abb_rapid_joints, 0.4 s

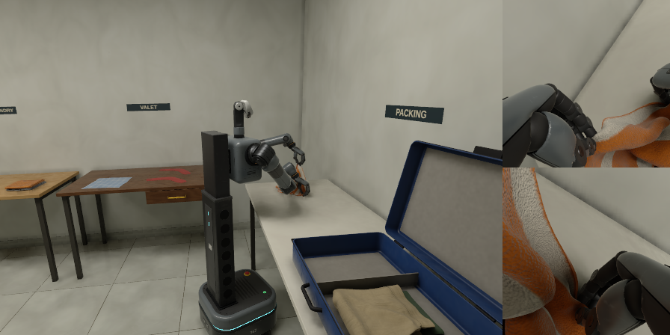R joints 41 1 -55 71 -2 -101 103, 580 28 16, 0 1 -100, 71 -70 0, 1, tips 18 42 121, 25 60 125, 6 60 124, -13 54 121. L joints 51 54 -37 93 78 -69 -10, 660 184 200, -1 2 -100, -66 75 2, 0, tips 18 -45 120, 25 -60 125, 6 -60 125, -13 -52 121. Torso joints 657. Base. Camera -735 -1499 723, 48 84 -25, 86 -50 -2
T_ROB_R: MoveAbsJ [41.0,1.2,-55.0,71.3,-1.6,-100.8,102.7], vmax, fine, tool0;
T_ROB_R: g_MoveTo 1.5;
T_ROB_R: Set_thumb [18.4,42.3,120.7];
T_ROB_R: Set_index [24.7,60.5,124.7];
T_ROB_R: Set_middle [5.6,60.2,124.1];
T_ROB_R: Set_ring [-13.2,54.0,121.2];
T_ROB_L: MoveAbsJ [51.1,54.0,-37.3,92.9,77.7,-68.7,-9.7], vmax, fine, tool0;
T_ROB_L: g_MoveTo 0.0;
T_ROB_L: Set_thumb [18.1,-45.0,120.3];
T_ROB_L: Set_index [24.6,-59.5,124.9];
T_ROB_L: Set_middle [5.6,-59.7,125.5];
T_ROB_L: Set_ring [-13.0,-51.5,120.9];
Set_torso [657.4];
Set_base [0.0,0.0,0.0];

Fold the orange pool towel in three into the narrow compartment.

T_ROB_R: MoveAbsJ [44.1,4.3,-59.8,72.2,5.3,-100.6,106.6], vmax, fine, tool0;
T_ROB_R: g_MoveTo 0.0;
T_ROB_R: Set_thumb [21.4,68.4,106.6];
T_ROB_R: Set_index [22.7,38.7,115.6];
T_ROB_R: Set_middle [5.6,47.7,119.5];
T_ROB_R: Set_ring [-13.2,52.9,121.2];
T_ROB_L: MoveAbsJ [51.2,53.8,-37.5,92.6,77.7,-68.7,-9.8], vmax, fine, tool0;
T_ROB_L: Set_thumb [21.6,-70.6,106.3];
T_ROB_L: Set_index [22.6,-37.7,114.9];
T_ROB_L: Set_middle [5.6,-46.0,119.2];
T_ROB_L: Set_ring [-13.1,-51.4,120.9];
Set_torso [658.3];
